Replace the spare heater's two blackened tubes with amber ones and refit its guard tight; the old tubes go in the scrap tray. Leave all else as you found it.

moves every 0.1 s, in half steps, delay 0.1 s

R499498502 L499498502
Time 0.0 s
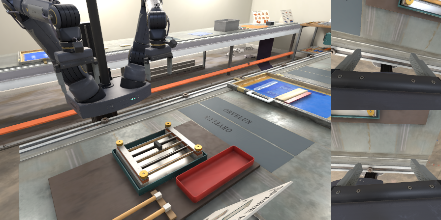C529 R423570425500600500424500435110e361503473 L491580474500600500424500435110e482501550

R499494502 L501494503
R501482503e501482498 L501482503e500482500
R499464504e501464498 L499464502e500464500
R499450504e500456500 L499450502e500454500
R499448502e500458500 L499448504e500458500
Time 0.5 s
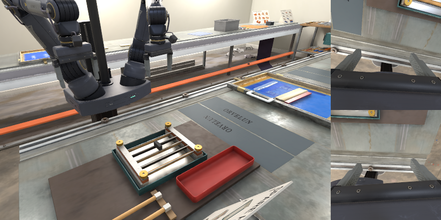C529 R423565425500600500424500435110e361499473 L491574474500600500424500435110e482497550

R499450502e501458498 L501450503e500458500
R501452503e501458498 L499454502e500458500
R501458503e501460498 L499460502e501460498
R501460503e501460498 L499462502e501460498
R499466502e499460497 L501466503e501460498
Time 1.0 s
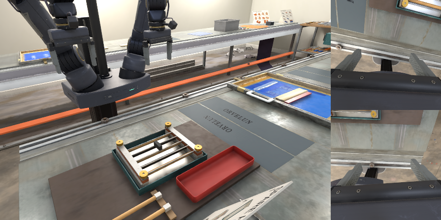C529 R423552425500600500424500435110e361488473 L491562474500600500424500435110e481486550

R499476502e501466496 L501476503e501466496
hold
hold
hold
L498496503
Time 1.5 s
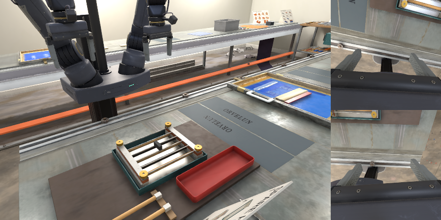C529 R423549425500600500424500435110e361481473 L491558474500600500424500435110e482479549

hold
B501500502
B502499510
B505498521
B508498533
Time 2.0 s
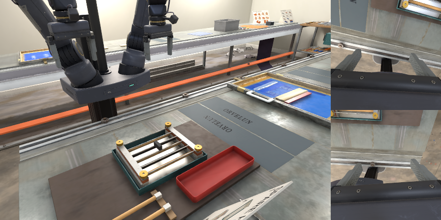C529 R425548424500600500425500433110e362481472 L492558475500600500425500434110e482479550

B511497544
B513496555
L501498503 B515496562
B517496569
B517496573
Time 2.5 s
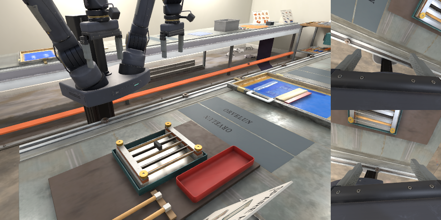C529 R456549424500600500442500419110e385481456 L510558488500600500441500419110e484479559

B518496579
B519495578
B519495576
B518495575
B517496570
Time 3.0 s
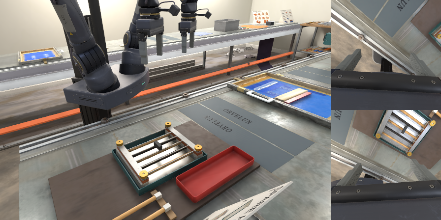C529 R495549434500600500467500405110e418481445 L529558511500600500467500406110e482479572

B515496562
B513497553
B510497543
B507498532
B505499523
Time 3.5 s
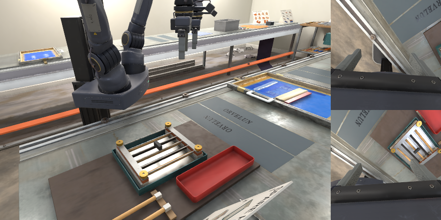C529 R516549446500600500484500401110e437481443 L536558527500600500484500401110e480479578

hold
hold
hold
hold
hold
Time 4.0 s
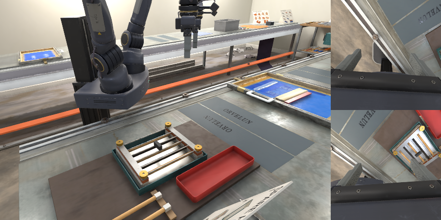C529 R519548448500600500487500401110e442481443 L537558530500600500487500401110e480479580

R482506491500510500500
R461516475500522500500
R436526459500534500500
R419536445500544500500
R409540438498550499500
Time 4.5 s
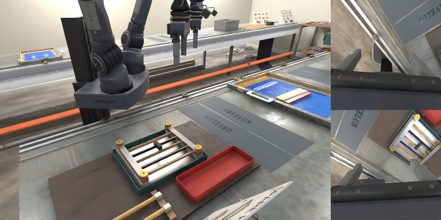C529 R508554439500600500464500407110e432478449 L537558530500600500487500401110e480479580

R406542436500554500500
R409540438500552500500
R412540438500552500500
R417536444500546500500
R428530453499540502500
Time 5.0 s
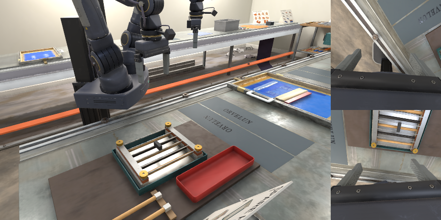C529 R486565424500600501428501431110e423476458 L537558530500600500487500401110e480479580

R448522466499528502500
R465514477497518501500
R480506490498510499500
hold
hold
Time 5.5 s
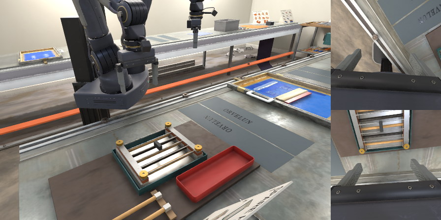C529 R476569417501600500415501447110e422475462 L537558530500600500487500401110e480479580

hold
hold
hold
R498498503
hold
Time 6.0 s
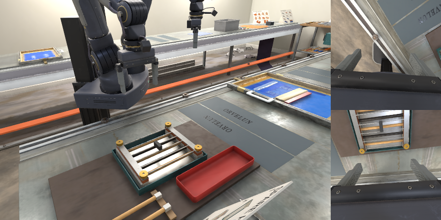C529 R476569417500600500416500446110e422475462 L537558530500600500487500401110e480479580

hold
hold
R485516497500532500489
R474536493500568500475
R467552488500590500500
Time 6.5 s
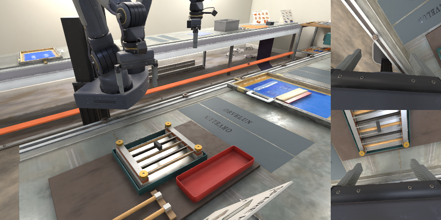C529 R473573416500600500405500468105e423475462 L537558530500600500487500401110e480479580

R464558486500600500466
R460560484500608500500
R462558485500606500481
R461560487500608500500
R461560487500606500485
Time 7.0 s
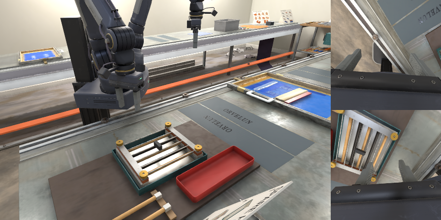C529 R465588412500600501415500552057e427476457 L537558530500600500487500401110e480479580

R461562487499608502500
R462560485499606502500
R463562488500604500500
R467564488498594499500
R477554492497566501500
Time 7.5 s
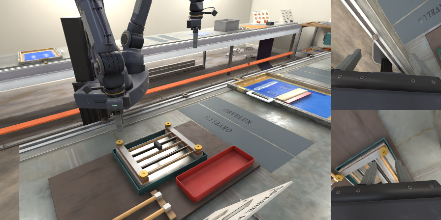C529 R455605408500600501496499600042e432480445 L537558530500600500487500401110e480479580

R486538496499534502500
R493520500500514500500
hold
hold
hold
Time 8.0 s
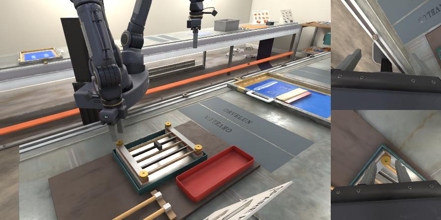C529 R453613407500600501520499598042e435484437 L537558530500600500487500401110e480479580

R501512503e497508486
R501526503
R499532502
R499530502
R499526502
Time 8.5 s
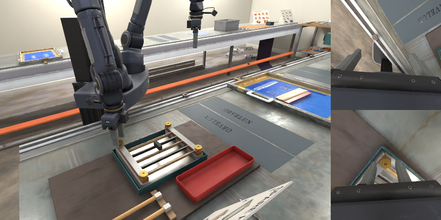C529 R453618407499600501520499598042e436487432 L537558530500600500487500401110e480479580

R499520502
R499510502
hold
hold
R498498503498500499460
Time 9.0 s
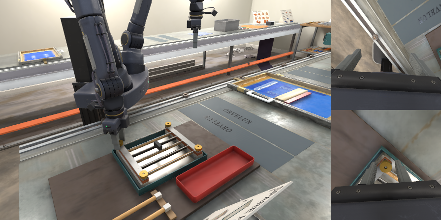C529 R453622407500600501520499598042e438490428 L537558530500600500487500401110e480479580

R498498503498500499460
R499498502500500500460
R499498502500500500462
hold
hold
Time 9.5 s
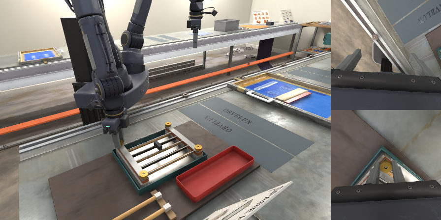C529 R453622407500600500520500598026e438489428 L537558530500600500487500401110e480479580

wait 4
R498498503500450500500
R498498503500400500500
R498498503500382500500
R498498503500382500500e474504493
R498498503500380500500
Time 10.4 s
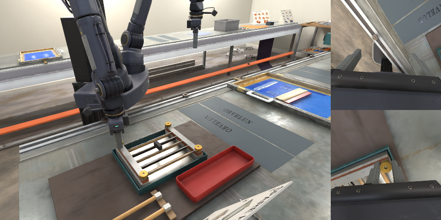C529 R453622407500600500463500593026e435490428 L537558530500600500487500401110e480479580

R498498503500382500500
R498498503500380500500
R498498503500380500500
R498498503502380501500e472508491
R498498503502382501500
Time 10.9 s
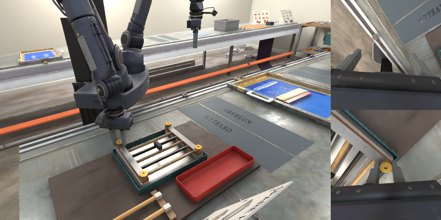C529 R453622407500600500400500506026e429491426 L537558530500600500487500401110e480479580

R498498503502382501500
R497498505500378500500
R497498505500378500500e471510493
R497498505502382501500
R497498505502382501500
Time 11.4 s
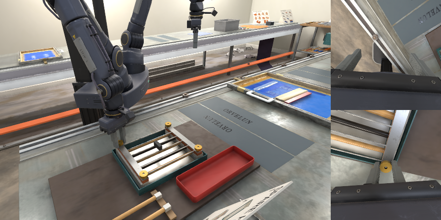C529 R453622407500600500451500413026e422493424 L537558530500600500487500401110e480479580

R498498503502382501500
R498498503502382501500e468516494
R496498502500382500500
R496498502502380501500
R496498502502382501500e466520490
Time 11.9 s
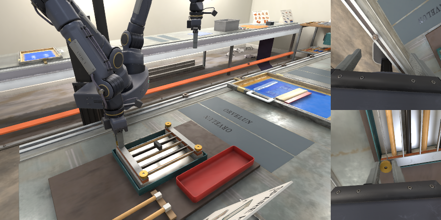C529 R453622407500600500557500418026e415497423 L537558530500600500487500401110e480479580

R496498502502382501500
R496498502502386501510e483512494
R498498503502430501509
R498498503500474500500
hold
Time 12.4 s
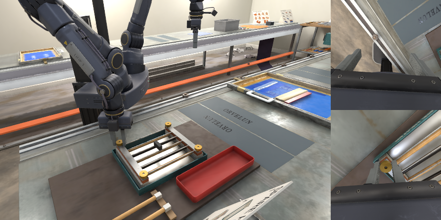C529 R453622407500600500600500501026e409500421 L537558530500600500487500401110e480479580

hold
R499498502
R499498502500508500500
R499498502500548500500
R499498502500592500500
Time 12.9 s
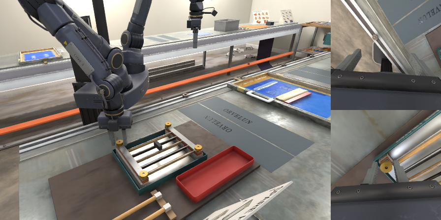C529 R453622407500600500600500499035e409500422 L537558530500600500487500401110e480479580

R499498502500610500500
R499498502500616500500
R499498502500616500500
R499498502500616500500e524488506
R498498503500614500500
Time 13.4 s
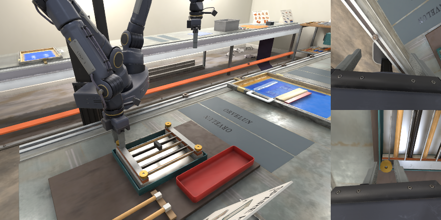C529 R453622407500600500556501417035e417495423 L537558530500600500487500401110e480479580

R498498503500614500500
R499498502499614502500
R499498502499616502500e521492504
R499498502500616500500
R498498503500614500500
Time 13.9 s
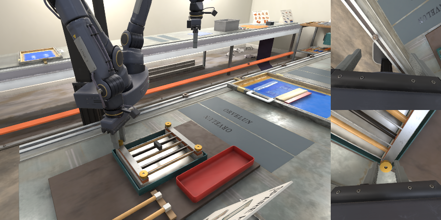C529 R453622407499600500454500411035e424493425 L537558530500600500487500401110e480479580

R499498502498616499500
R499498502500616500500
R499498502500616500500
R498498503499612502500e517496504
R498498503500612500500
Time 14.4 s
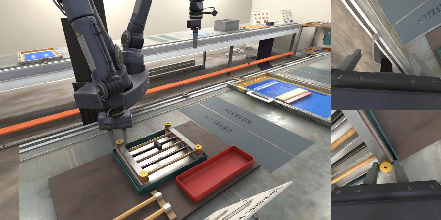C529 R453622407499600500400499509035e431491427 L537558530500600500487500401110e480479580

R497500501498614499500
R499498502498614499500
R498498503500612500500
R499498502500616500500
R499498502500606500465
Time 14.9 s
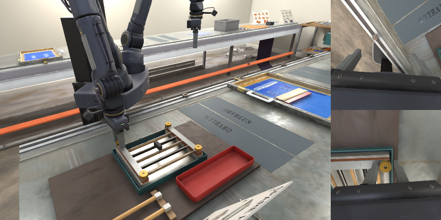C529 R453622407500600500459499591035e437489428 L537558530500600500487500401110e480479580

R499498502500568500500e508500503
hold
hold
hold
hold
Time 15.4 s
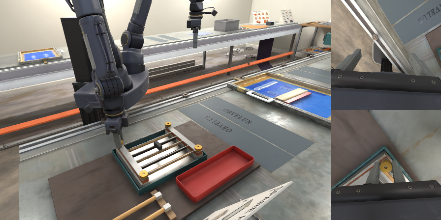C529 R453622407500600501499499600026e438489428 L537558530500600500487500401110e480479580

R498498503500492500500
R498498503500450500500
R498498503500406500500
R498498503500384500500
R498498503500382500500e476504494
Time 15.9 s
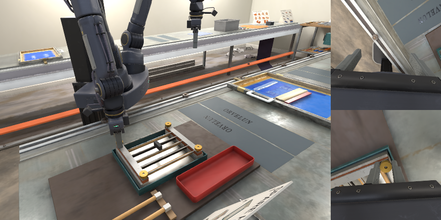C529 R453622407500600501454499589026e436490428 L537558530500600500487500401110e480479580

R498498503500380500500
R498498503500380500500
R498498503500380500500
R498498503501380498500
R498498503501380498500e472508491
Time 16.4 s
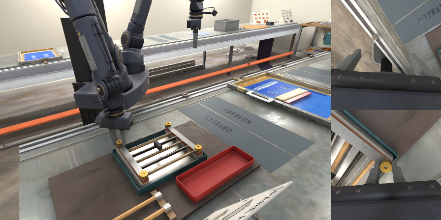C529 R453622407499600500400499508026e431491427 L537558530500600500487500401110e480479580

R498498503500380500500
R498498503500380500500
R498498503500382500500e471510493
R498498503502378501500
R498498503502382501500
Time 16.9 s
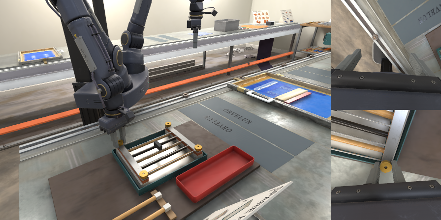C529 R453622407500600500450500414026e424492425 L537558530500600500487500401110e480479580

R498498503502380501500
R498498503503380499500
R498498503503382499500e467516493
R498498503502380501500
R498498503500378500500
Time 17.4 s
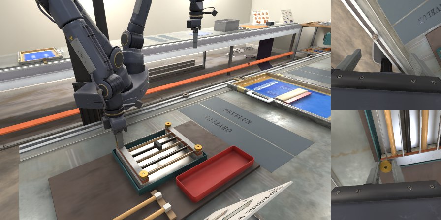C529 R453622407500600500554500416026e417495424 L537558530500600500487500401110e480479580

R498498503502378501500e466520490
R498498503502382501500
R498498503502390501510
R498498503500430500509
R498498503500474500500
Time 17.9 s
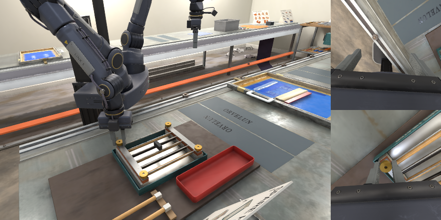C529 R453622407500600500598500517027e409500422 L537558530500600500487500401110e480479580

hold
hold
hold
hold
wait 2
R499498502500548500500
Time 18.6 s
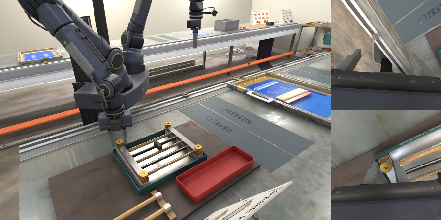C529 R453622407499600500598501522035e409500422 L537558530500600500487500401110e480479580

R499498502500594500500
R499498502500610500500
R499498502500616500500
R498498503500616500500
R498498503500616500500e524486506
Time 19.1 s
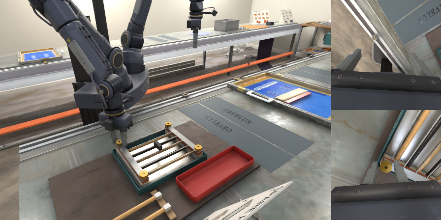C529 R453622407499600501579501439035e417495423 L537558530500600500487500401110e480479580

R499498502500614500500
R497498501499614502500
R499498502499612502500
R498498503498614499500e520492506
R498498503498616499500
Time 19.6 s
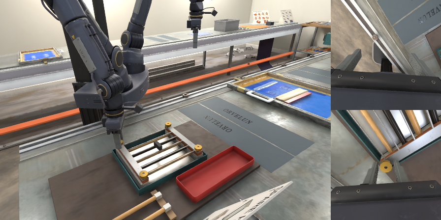C529 R453622407499600500496500400035e423493425 L537558530500600500487500401110e480479580

R498498503500612500500
R499498502500614500500
R499498502500616500500
R499498502500612500500e517496504
R499498502500614500500
